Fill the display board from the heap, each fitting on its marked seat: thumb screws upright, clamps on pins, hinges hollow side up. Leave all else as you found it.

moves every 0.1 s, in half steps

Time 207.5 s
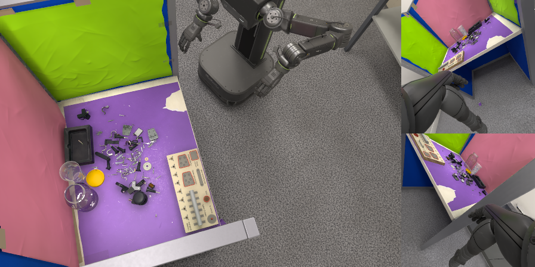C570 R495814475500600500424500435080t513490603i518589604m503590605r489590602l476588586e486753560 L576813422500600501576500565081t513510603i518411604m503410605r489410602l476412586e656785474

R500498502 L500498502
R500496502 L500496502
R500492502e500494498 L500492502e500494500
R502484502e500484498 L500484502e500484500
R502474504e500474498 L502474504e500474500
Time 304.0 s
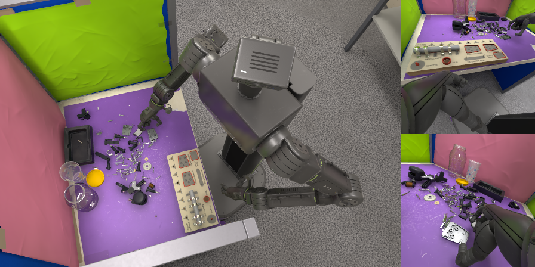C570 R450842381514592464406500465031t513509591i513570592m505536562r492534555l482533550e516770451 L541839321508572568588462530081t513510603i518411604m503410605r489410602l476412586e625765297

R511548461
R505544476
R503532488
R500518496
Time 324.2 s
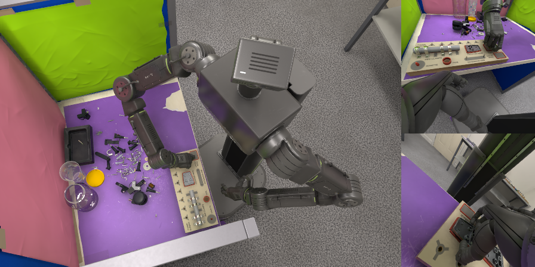C570 R488843343500600501596500526024t513514591i513563591m505538554r492535548l482535544e438767393 L541839321508572569588462530081t513510603i518411604m503410605r489410602l476412586e625765297

Rt499498500i499503500
Rt499497500i500503500
Rt499495501i499504500
Rt499495501i500503500
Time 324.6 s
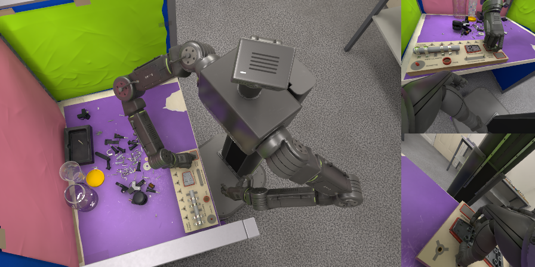C570 R488843343500600501596500526029t512510591i513567591m505538554r492535548l482535544e438767393 L541839321508572569588462530081t513510603i518411604m503410605r489410602l476412586e625765297

Rt499495501
Rt500499500i500501500m500499503r500499502l500500501
Rt501501499m500499506r500499504
Rt501502499m500499506r500499503l501498503
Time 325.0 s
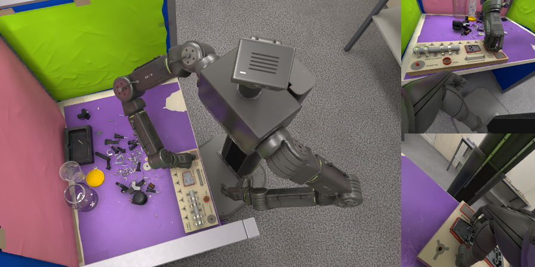C570 R488843343500600501596500526031t513508591i513569591m505536558r492534551l482535545e438767393 L541839321508572569588462530081t513510603i518411604m503410605r489410602l476412586e625765297

Rm500500505l500499503
Rm500500503r500500502
R502488498l500500501
R503470492m500500501l500500501
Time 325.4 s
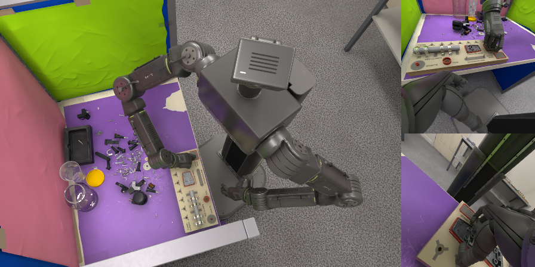C570 R488842343500600501596500526030t513509591i513569591m505536562r492534553l482533548e438767393 L541839321508572569588462530081t513510603i518411604m503410605r489410602l476412586e625765297

R508454483496508500500r500500502l500500501
R515448472488524499500l500500501
R523456460478544497500r500500502l500500501
R528474449468562496500
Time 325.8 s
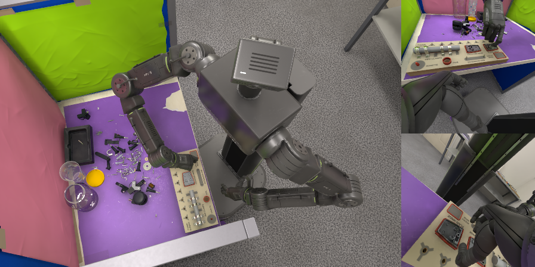C570 R490835338500600495599501513030t513509591i513569591m505536562r492534555l481533549e436765394 L541839321508572569588462530081t513510603i518411604m503410605r489410602l476412586e625765297

R531490441462574498500
R530498435456582499500l501500501
R522500430454586501500l501499501
R513502427451588502500
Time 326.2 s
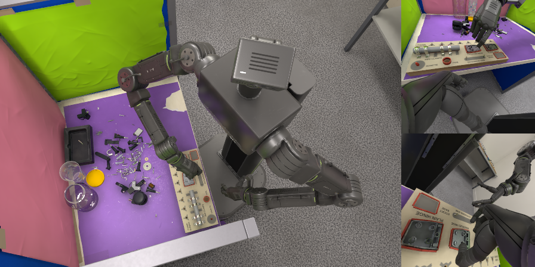C570 R494835327493597475596500471030t513509591i513569591m505536562r492534556l482533550e440769403 L541839321508572569588462530081t513510603i518411604m503410605r489410602l476412586e625765297

R490500428455588505500
R461500435461590507500
R425500455473594507500
R391502483486594502500
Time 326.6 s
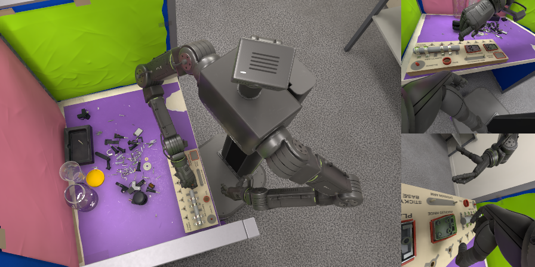C570 R487835317476591465572493431030t513509591i513569591m505536562r492534556l482532550e453779413 L541839321508572569588462530081t513510603i518411604m503410605r489410602l476412586e625765297

R372504513499594492500
R367506539506594483500
R373506555511594473500
R386506565512594467500
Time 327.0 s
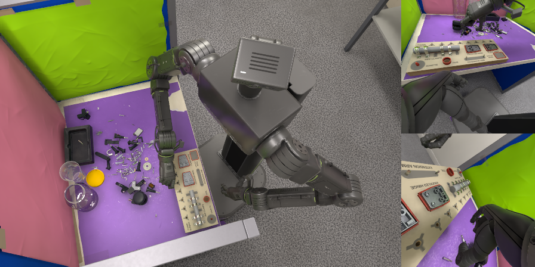C570 R467836322472594482530490405030t513509591i513569591m505536562r492534556l482532550e463782423 L541839321508572569588462530081t513510603i518411604m503410605r489410602l476412586e625765297

R399506569510592465500
R411506568508590463500
R424506566506586464500
R437506559504578468500
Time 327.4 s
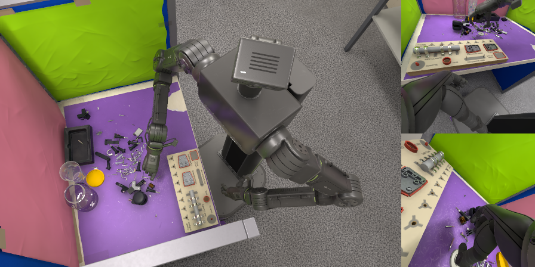C570 R454836332486599496482493402030t513509591i513569591m505536562r492534556l482532550e469782430 L541839321508572569588462530081t513510603i518411604m503410605r489410602l476412586e625765297

R448506552503568472500
R459506543503556476500
R470504533502542482500
hold
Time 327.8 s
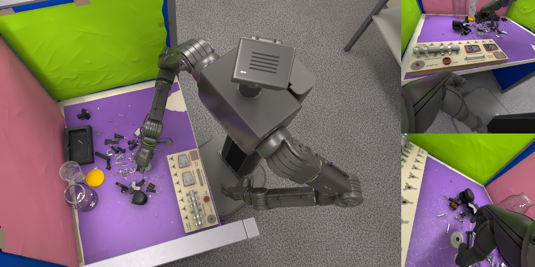C570 R449837339498600499454498411030t513509591i513569591m505536562r492534556l482532550e474782433 L541839321508572569588462530081t513510603i518411604m503410605r489410602l476412586e625765297

hold
hold
hold
hold
R498516500505482509500
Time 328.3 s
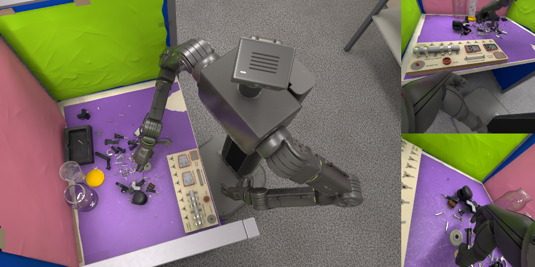C570 R448837339499600499451499413030t513509591i513569591m505536562r492534556l482532550e475782433 L541839321508572569588462530081t513510603i518411604m503410605r489410602l476412586e625765297

R498534498510466517500
R496550498511456523500
R496558500512460522500
R498554500508472515500
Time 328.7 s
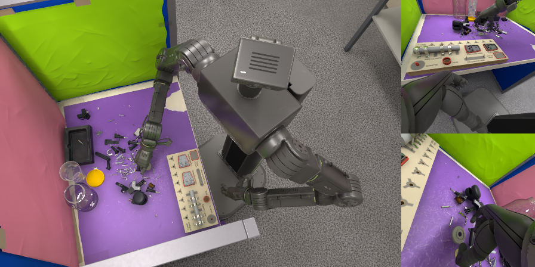C570 R447843339489599503468500405030t513509591i513569591m505536562r492534556l482532550e471782431 L541839321508572569588462530081t513510603i518411604m503410605r489410602l476412586e625765297

R500544500
R502528500
hold
R500506502500498500500
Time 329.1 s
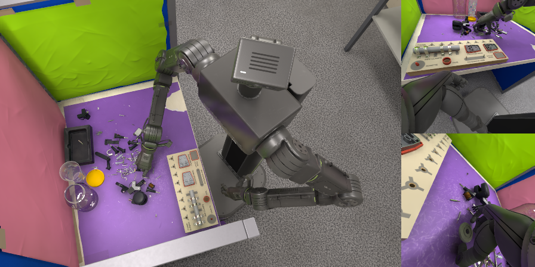C570 R447849339486599505475501403030t513509591i513569591m505536562r492534556l482532550e471783430 L541839321508572569588462530081t513510603i518411604m503410605r489410602l476412586e625765297

hold
Ri500501500
R500500500
Rt500502500i500497501
R500500500t501508500i501492501
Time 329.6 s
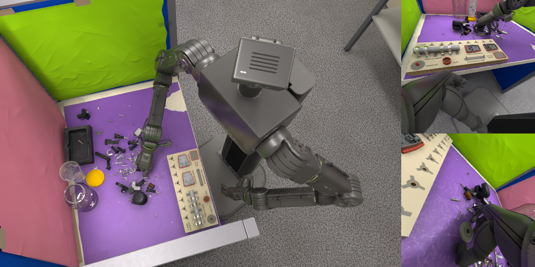C570 R447849339486599504475501403030t513510591i513569591m505536562r492534556l482532550e470782430 L541839321508572569588462530081t513510603i518411604m503410605r489410602l476412586e625765297

Rt500506500i500499500
Rt500504499i500496499m500500499r500500498l500501499
Rt500503499i500496499m500500497l500500498
Rr500500497l501500498
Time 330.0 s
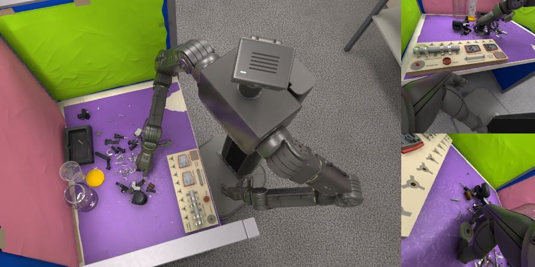C570 R447849339486599505475501403022t513516590i513564591m505536561r492534554l482533549e471782430 L541839321508572569588462530081t513510603i518411604m503410605r489410602l476412586e625765297

R500500500i500497500m500500497l501500498
Rt500503500i500497500m500500497r500500498l501500498
Rt501504500r500500498l500500498
Ri501496499m500500497r500500498l500500498
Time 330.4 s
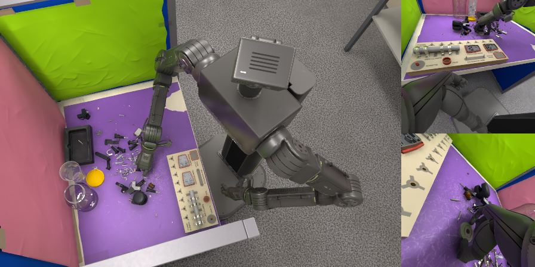C570 R447849339486599505475501403020t513517590i514562591m505537557r492534552l483533547e470782430 L541839321508572569588462530081t513510603i518411604m503410605r489410602l476412586e625765297

Rt501504499r500500498
Rm500500498r500500498l500501498
Rm500501498r500501498
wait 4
R500496500r500501499l500501500
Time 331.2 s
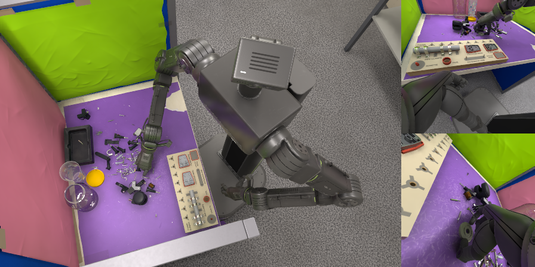C570 R447849339486599504475501403020t513517590i514562591m505538554r492534549l482534544e470782430 L541839321508572569588462530081t513510603i518411604m503410605r489410602l476412586e625765297

R500492500
R500484500
R500478500
R500474500
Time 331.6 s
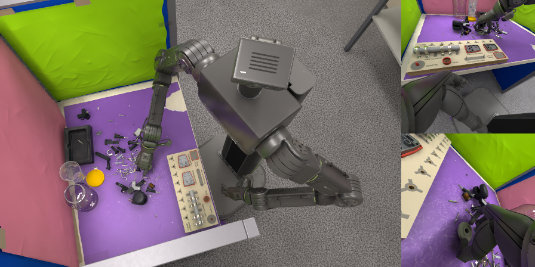C570 R447847339486599505475501403020t513517590i514562591m505538554r492535548l482535544e470782430 L541839321508572569588462530081t513510603i518411604m503410605r489410602l476412586e625765297

R500472500
R500472502
R500472502
R502480500
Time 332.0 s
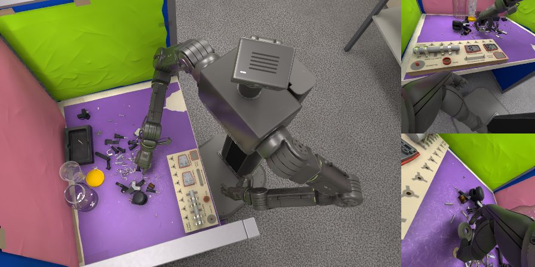C570 R447843339486599505475501403020t514517590i514562591m505538554r492535548l482535544e469781431 L541839321508572569588462530081t513510603i518411604m503410605r489410602l476412586e625765297

R502488500
hold
hold
R500498500
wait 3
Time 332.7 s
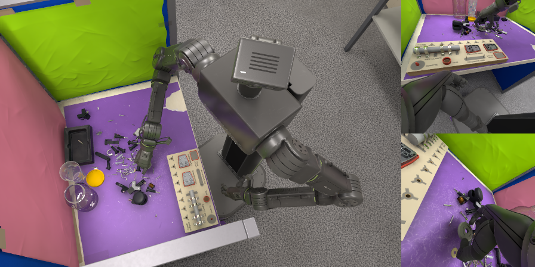C570 R447842339486599505475501403020t514517590i514562591m505538554r492535548l482535544e469781432 L541839321508572569588462530081t513510603i518411604m503410605r489410602l476412586e625765297

R508492481502496496500
R517482460505490491500
R532470431508482483500
R545462411511476479500
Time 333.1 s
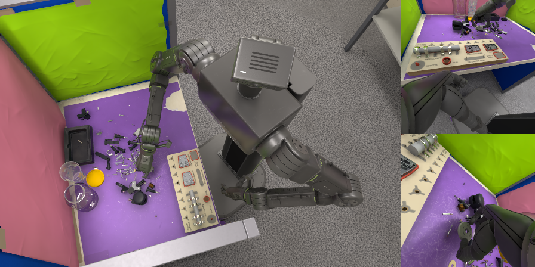C570 R450839333490599507481505402020t514517590i514562591m505538554r492535548l482535544e467782427 L541839321508572568588462530081t513510603i518411604m503410605r489410602l476412586e625765297

R559456392513472477500
R570452381513472475500
R583450377513472479500
R593452378512472483500
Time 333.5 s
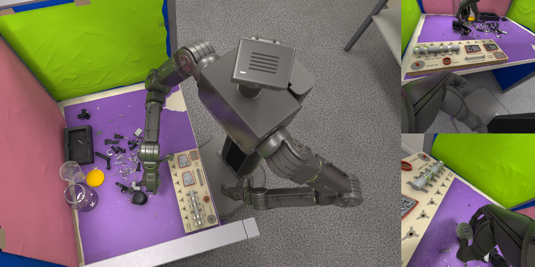C570 R461832315501599513496513401020t514517590i514562591m505538554r492535548l482535544e462786409 L541839321508572569588462530081t513510603i518411604m503410605r489410602l476412586e625765297

R604456383509472489500e498512361
R614462389507472493500e488494364
R621472397502472498500e491486372
R628480404500472502500e496482379
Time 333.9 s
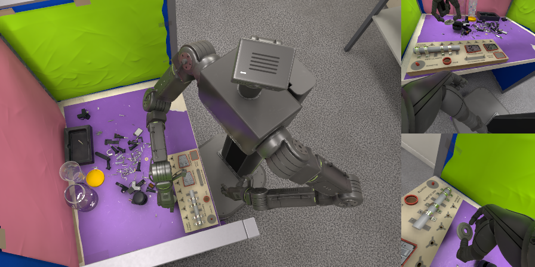C570 R478827298502598517511517402020t514517590i514562591m505538554r492535548l482535544e461787388 L541839321508572569588462530081t513510603i518411604m503410605r489410602l476412586e625765297

R637494417493468505500e501476389
R642504426487464509500e510478400
R644520440481458510500e525488420
R640532454475454511500
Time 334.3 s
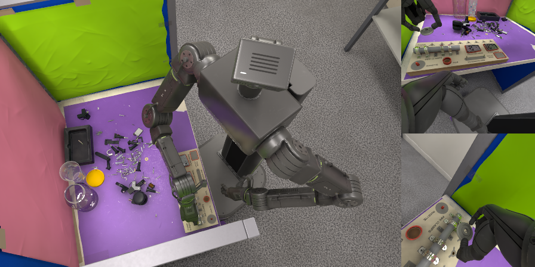C570 R499828286494599511530512405020t514517590i514562591m505538554r492535548l482535544e462784372 L541839321508572569588462530081t513510603i518411604m503410605r489410602l476412586e625765297

R627542469471450509500
R607548480471452505500
R574552489478464501500
R545552495486476500500
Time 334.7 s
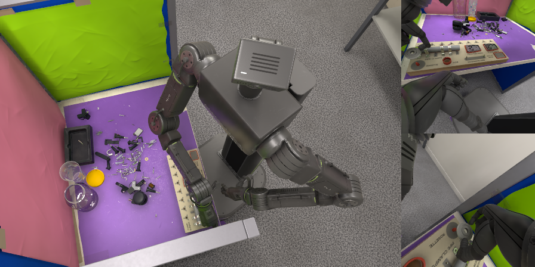C570 R515835281490599497551502414020t514517590i514562591m505538554r492535548l482535544e469785367 L541839321508572569588462530081t513510603i518411604m503410605r489410602l476412586e625765297

R520538500
hold
hold
hold
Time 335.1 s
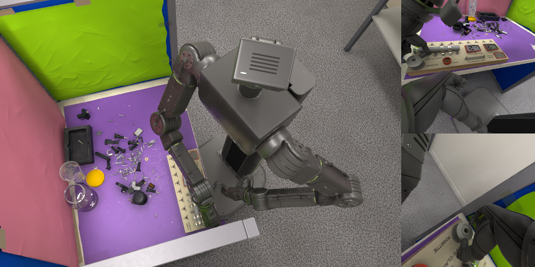C570 R517839281490599494554500416020t514517590i514562591m505538554r492535548l482535544e470786367 L541839321508572569588462530081t513510603i518411604m503410605r489410602l476412586e625765297

R500500502
hold
R500500502
R500500502501500494500
R500500502505500489500
R498500502508500485500
